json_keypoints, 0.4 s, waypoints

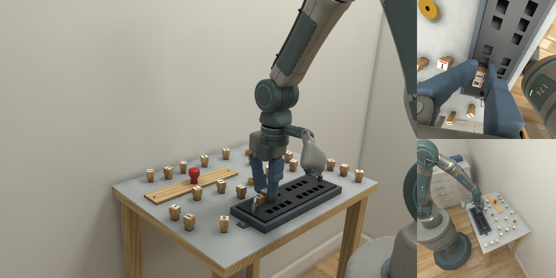R 428 -112 43, -3 0 -100, -99 10 3, 19. Camera -35 643 494, 63 -70 -34, -74 -67 2
{"arm": {"points": [430.9, -112.4, 163.2, 446.9, -113.8, 42.7, 408.6, -110.1, 43.7]}}

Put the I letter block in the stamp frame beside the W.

{"arm": {"points": [431.0, -112.4, 157.1, 437.7, -112.9, 36.9, 417.8, -111.0, 37.5]}}
